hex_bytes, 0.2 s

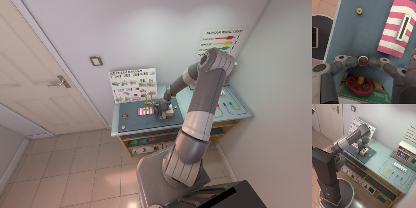R 18 836 546, -33 94 -11, -39 -3 92, 21, tips 0 -25 158, 30 118 163, 0 20 160, -30 118 163. Base. Head -21 52. Camera 882, 0 78 62, 100 0 0

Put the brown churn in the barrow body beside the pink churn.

857818668800800800F558008008008007E78138008008008007D8829800800800800800
